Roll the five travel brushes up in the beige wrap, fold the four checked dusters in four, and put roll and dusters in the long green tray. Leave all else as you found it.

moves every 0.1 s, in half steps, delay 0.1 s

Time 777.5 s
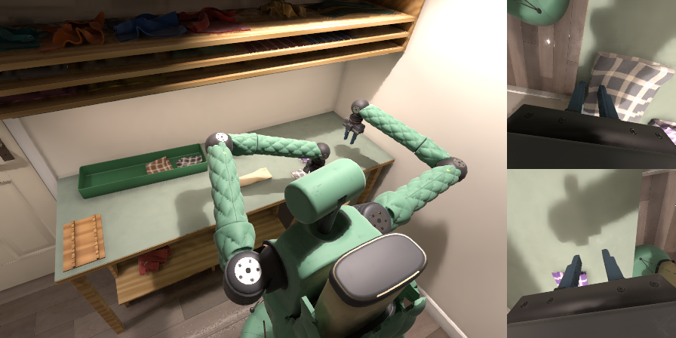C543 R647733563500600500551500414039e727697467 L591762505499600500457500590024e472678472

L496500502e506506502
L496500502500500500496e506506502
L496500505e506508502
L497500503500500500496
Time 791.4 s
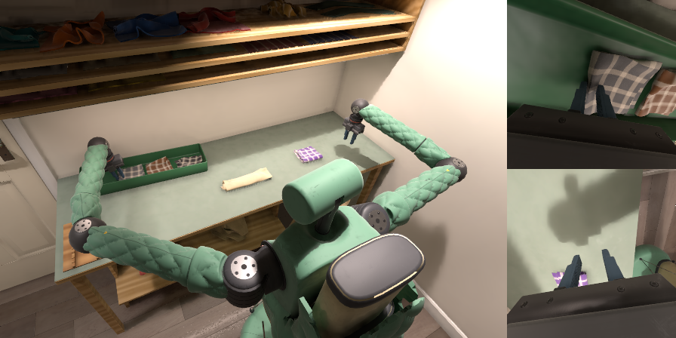C543 R647733563500600500551500414039e727698467 L341759503516598507590483539017e373704379

L500494497502500501509
L497494497500500503508
L495492496499498504500
L495488496499496504500
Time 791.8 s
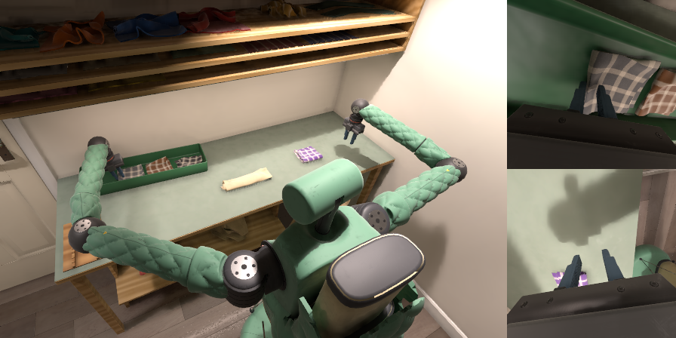C543 R647733563500600500551500414039e727698467 L340758503514599506591484539021e373703379

L490478494498496506500
L490470494496496507505
L494462495496496507500
L500458497496496507500e506478518
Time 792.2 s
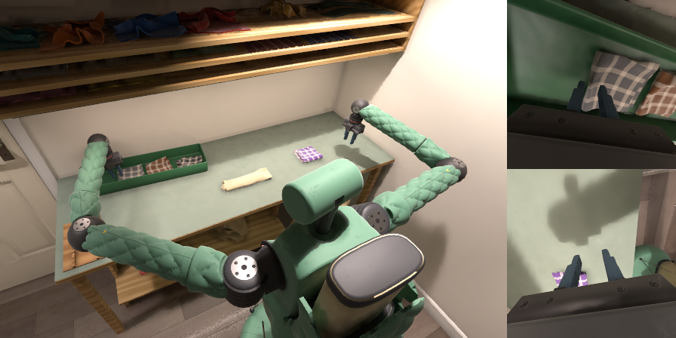C543 R647733563500600500551500414039e727698467 L339754502510599505590489542026e373701379

L507450501496494507500e506470524
L513444503496492507504e506478526
L516444503495492509500e508478525
L513454503496494507500
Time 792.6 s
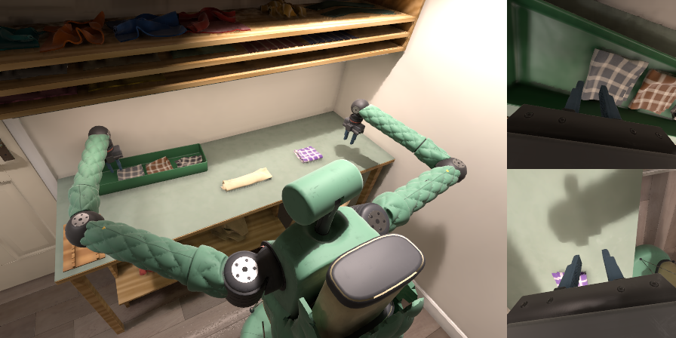C543 R647733563500600500551500414039e727698467 L340744503504600502588496547030e373695379

L507476501497496503500
hold
hold
hold
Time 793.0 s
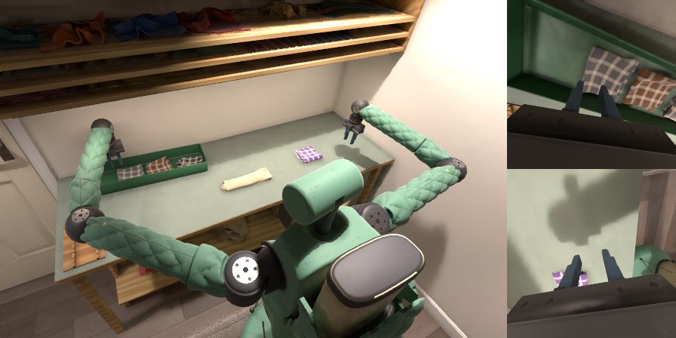C543 R647733563500600500551500414039e727698467 L342737504500600500587500549030e374692381

L520494498500486500500
L541492498500472500500
L554490499500468500500
L557490498500466500500
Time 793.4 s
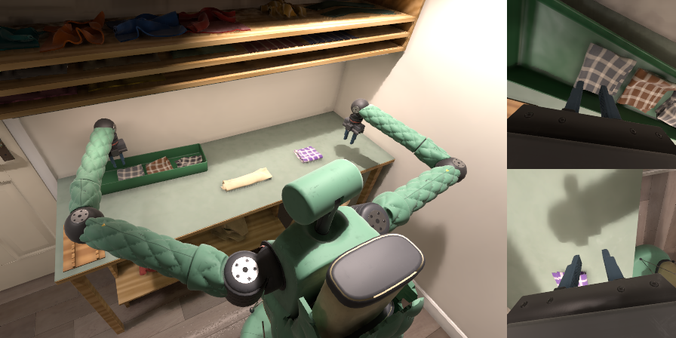C543 R647733563500600500551500414039e727698467 L346737504500600500581500558030e373692380

L559492498500466500500
L564490499500468500500e502496510
L568488500501468498500e502496510
L571488500501468498500e502500510
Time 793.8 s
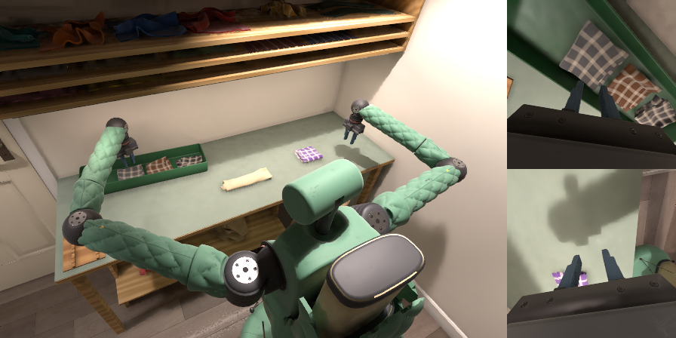C543 R647733563500600500551500414039e727698467 L360735504500600500564500577030e373691378

L574490500500466500500e504498514
L574488500500466500500e504498517
L574488500501468498500e504500517
L575490501500468497500e506498521
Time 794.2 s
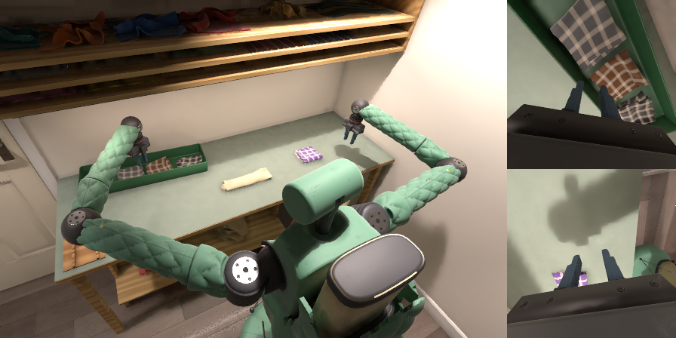C543 R647733563500600500551500414039e727698467 L376733504499600500542500591030e373690378

L572492502498466499500e508498525
L571490503500466500500e508498525
L570494505500468500500e509496529
L570494505501468498500
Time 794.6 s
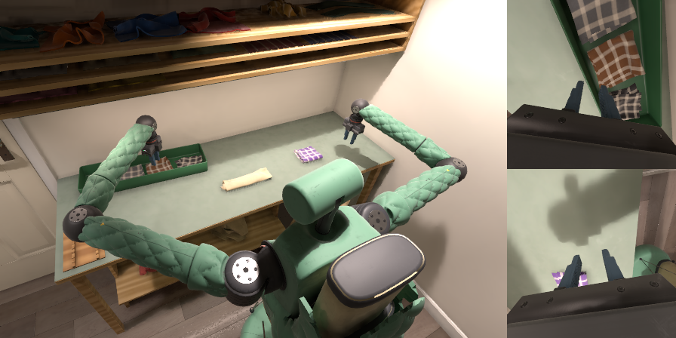C543 R647733563500600500551500414039e727698467 L392732505499600500518500598030e374689380

L567496505501468498500
L564496505498468499500
L564496505498466499500
L566496506500466500500
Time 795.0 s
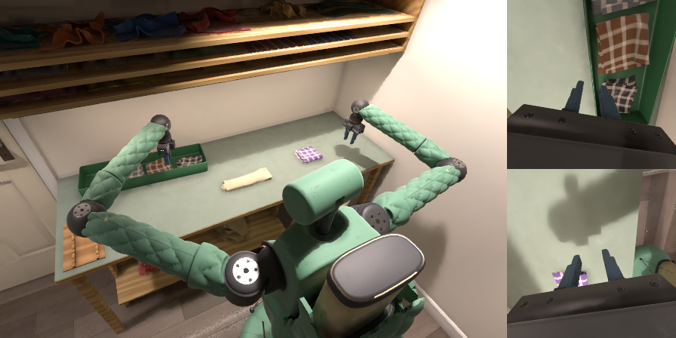C543 R647732563500600500551500414039e727698467 L408731506500600500493500600030e375688384

L566496506500468500500e513492534
L566496506501468498500
L566494506501466498500
L564496508500466500500
